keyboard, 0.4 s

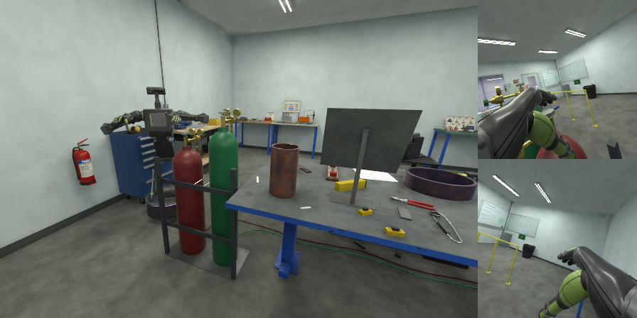R -976 224 1689, 32 65 -69, -20 -67 -72, 96, tips 15 -12 123, 21 106 124, 4 106 125, -13 107 122, -28 104 102. L -584 223 1774, -6 64 -77, -47 66 59, 96, tips 15 12 123, 21 -106 124, 4 -106 125, -13 -107 122, -28 -104 102. Base. Camera 1402, 0 29 96, 100 -1 0

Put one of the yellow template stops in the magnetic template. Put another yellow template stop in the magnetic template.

R> a1 s1 L> a1 s1 B 99 -87 3.0
